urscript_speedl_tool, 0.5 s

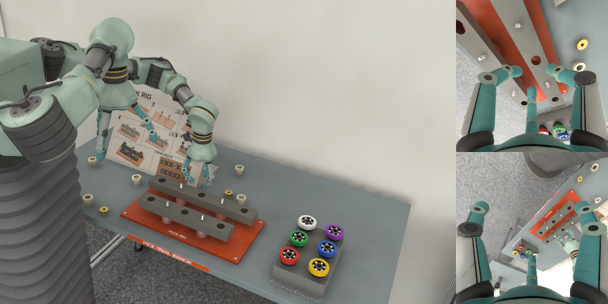R -226 525 905, 0 100 0, 29 0 96, 142, tips 0 -82 147, 71 41 147, -71 41 147. L -37 824 1183, 0 100 2, 40 -1 92, 44, tips 0 36 146, 24 -14 146, -24 -14 146. Base. Camera 971, 3 52 86, 100 -6 0

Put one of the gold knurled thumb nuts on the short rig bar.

speedl(in_tool([-0.004, 0.006, 0.001, 0.01, 0.00, 0.00]), a=5) # right
rq_move(0) # right
set_thumb([0.000, 0.000, 0.000]) # right
set_index([0.000, 0.000, 0.000]) # right
set_middle([0.000, 0.000, 0.000]) # right
speedl(in_tool([-0.001, 0.005, 0.002, 0.01, 0.00, 0.00]), a=5) # left
rq_move(176) # left
set_thumb([0.000, -0.007, 0.002]) # left
set_index([0.015, -0.010, 0.005]) # left
set_middle([-0.015, -0.009, 0.005]) # left
set_base([-0.017, -0.038, 0.072])
